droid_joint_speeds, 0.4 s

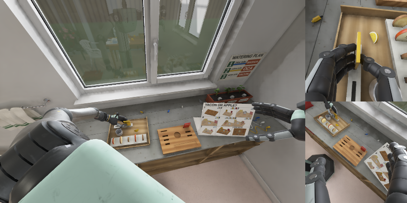R joints 66 67 -43 115 -71 23 145, 514 -185 1295, 21 72 -66, 98 -10 19, 126, tips 0 -75 145, 23 74 147, 0 74 147, -23 74 147. L joints 12 64 -55 52 -21 50 118, 421 516 826, 48 -60 -64, -78 -63 1, 3, tips 0 12 144, 23 -8 147, 0 -8 146, -23 -8 146. Torso joints 908. Base. Head 31 46. Camera 123 43 1635, 59 36 -72, 52 -85 0

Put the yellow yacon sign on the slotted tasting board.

[-0.01, 0.00, 0.00, 0.00, 0.00, 0.00, 0.00, 0.00, 0.000, 0.000, 0.000, 0.000, 0.000, 0.000, 0.000, 0.000, 0.000, 0.000, 0.000, 0.000, -0.21, 0.32, 0.13, 0.65, 0.26, -0.28, 0.36, 1.00, 0.000, 0.000, 0.000, 0.000, 0.000, 0.000, 0.000, 0.000, 0.000, 0.000, 0.000, 0.000, 0.002, 0.000, 0.000, 0.000, 0.00, 0.00]
